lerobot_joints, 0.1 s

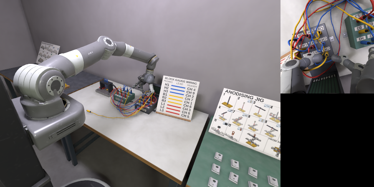R joints -20 79 -48 49 -101 -95 117, 747 27 94, -19 3 -98, 27 96 -2, 24, tips 0 -25 157, 30 124 157, 0 22 160, -30 125 157. Torso joints 850. Camera -100 -551 667, 70 52 -49, 61 -79 4
{"j1.pos": -19.8, "j2.pos": 78.6, "j3.pos": -48.4, "j4.pos": 49.2, "j5.pos": -100.9, "j6.pos": -95.4, "j7.pos": 117.4, "grip.pos": 16, "thumb_x.pos": 0.0, "thumb_y.pos": -25.4, "thumb_z.pos": 157.3, "index_x.pos": 30.3, "index_y.pos": 124.2, "index_z.pos": 157.0, "middle_x.pos": 0.0, "middle_y.pos": 22.0, "middle_z.pos": 160.0, "ring_x.pos": -30.3, "ring_y.pos": 124.8, "ring_z.pos": 156.9, "t1.pos": 849.6}

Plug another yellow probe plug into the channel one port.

{"j1.pos": -22.1, "j2.pos": 73.9, "j3.pos": -49.1, "j4.pos": 54.5, "j5.pos": -101.0, "j6.pos": -96.5, "j7.pos": 119.1, "grip.pos": 17, "thumb_x.pos": 0.0, "thumb_y.pos": -27.1, "thumb_z.pos": 157.7, "index_x.pos": 30.3, "index_y.pos": 124.3, "index_z.pos": 157.0, "middle_x.pos": 0.0, "middle_y.pos": 22.6, "middle_z.pos": 159.9, "ring_x.pos": -30.3, "ring_y.pos": 124.5, "ring_z.pos": 157.3, "t1.pos": 849.6}
